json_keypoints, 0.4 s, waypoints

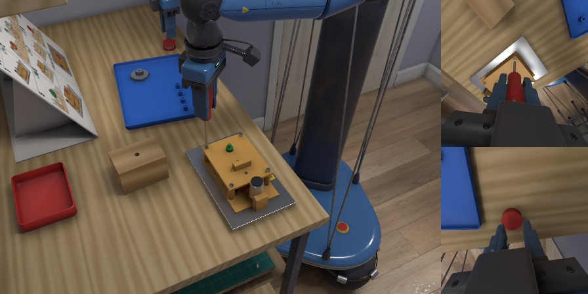R 20 -516 55, 0 0 -100, -69 -72 0, 30. L 446 -230 176, 0 0 -100, -100 5 0, 27. Base. Camera 1045 14 723, -66 -23 -72, -34 94 0
{"right": {"points": [19.8, -516.1, 174.8, 37.1, -498.4, 54.7, 2.4, -534.5, 54.8]}, "left": {"points": [446.0, -229.6, 296.1, 423.0, -228.6, 176.1, 469.7, -231.0, 176.2]}, "base": [0.0, 0.0, 0.000]}

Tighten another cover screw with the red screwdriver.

{"right": {"points": [20.3, -516.5, 174.7, 37.4, -498.6, 54.6, 2.8, -534.7, 54.7]}, "left": {"points": [446.3, -229.7, 293.8, 440.7, -221.6, 173.8, 452.3, -238.3, 173.9]}, "base": [0.0, -0.1, 0.000]}
